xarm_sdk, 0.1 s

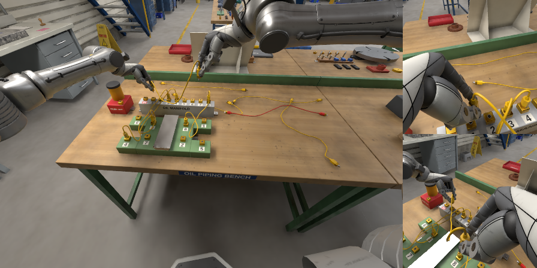R 610 -83 320, -9 51 -86, 98 17 0, 2, tips 16 37 134, 18 62 136, 7 49 68, -11 47 60. L 849 121 149, -10 -50 -86, -98 20 0, 1, tips 16 -38 135, 19 -62 137, 7 -49 68, -11 -47 60. Base. Head -9 46. Camera 137 -12 534, 68 -10 -72, -15 -99 0
right.set_servo_cartesian([609.7, -82.7, 320.2, -179.8, -31.0, 99.8])
right.set_gripper_position(16)
right.move_thumb(16.3, 37.1, 134.5)
right.move_index(18.1, 61.5, 135.9)
right.move_middle(7.4, 49.0, 67.7)
right.move_ring(-10.8, 46.8, 60.4)
left.set_servo_cartesian([849.3, 120.9, 148.7, -180.0, -30.8, -101.8])
left.set_gripper_position(11)
left.move_thumb(16.4, -38.0, 134.8)
left.move_index(19.2, -61.9, 136.9)
left.move_middle(6.9, -49.2, 67.7)
left.move_ring(-10.8, -46.7, 60.4)
base.move(0.0, 0.0, 0.0)
head.move(-8.7, 45.9)

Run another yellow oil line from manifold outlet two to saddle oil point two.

right.set_servo_cartesian([609.5, -82.6, 320.4, -179.8, -31.0, 99.9])
right.set_gripper_position(0)
right.move_thumb(11.3, 57.1, 127.5)
right.move_index(20.4, 44.4, 129.2)
right.move_middle(7.2, 48.8, 67.0)
right.move_ring(-10.8, 46.6, 59.6)
left.set_servo_cartesian([848.9, 120.5, 147.2, -180.0, -31.1, -101.8])
left.set_gripper_position(0)
left.move_thumb(24.4, -58.0, 127.8)
left.move_index(20.8, -38.6, 127.9)
left.move_ring(-10.8, -46.7, 60.5)
base.move(-0.1, -0.2, 0.0)
